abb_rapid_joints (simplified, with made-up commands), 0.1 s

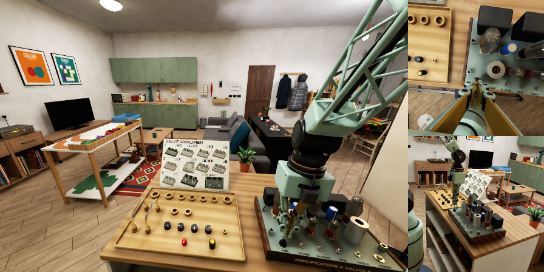R joints 33 -2 143 2 39 -9, 331 -189 1017, 1 2 -100, -43 -90 -2, 5. Torso joints 15. Base. Head -17 20. Camera 69 183 1485, 90 -27 -34, -29 -96 0
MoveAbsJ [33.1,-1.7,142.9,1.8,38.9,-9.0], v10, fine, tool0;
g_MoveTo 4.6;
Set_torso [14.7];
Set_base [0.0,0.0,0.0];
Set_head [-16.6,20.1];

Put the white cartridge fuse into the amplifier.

MoveAbsJ [32.3,-1.2,143.3,-0.2,38.2,-6.7], v80, fine, tool0;
g_MoveTo 0.2;
Set_base [0.0,0.1,0.0];
